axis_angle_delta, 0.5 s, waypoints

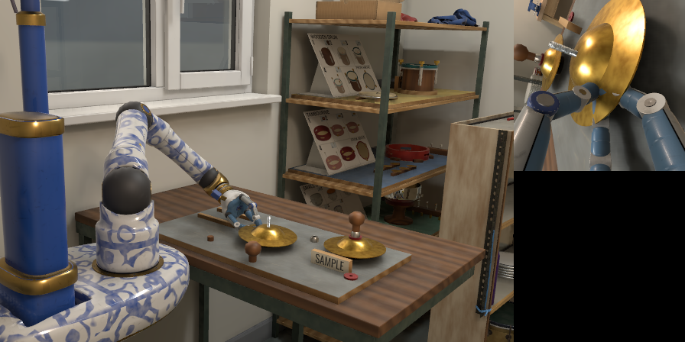R 482 -27 910, -16 -92 -35, 6 35 -94, 0, tips 0 -9 146, 6 5 146, -5 5 146. Base. Camera -712 -1019 1433, 75 62 -23, 65 -76 3

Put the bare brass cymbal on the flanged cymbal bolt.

position: 0.0 0.0 -0.3; rotation: 0.97 -0.26 -0.01 1.3; thumb: 0.0 0.6 -0.2; index: -0.6 -0.4 -0.4; middle: 0.6 -0.5 -0.4
base: 0.0 0.0 0.0
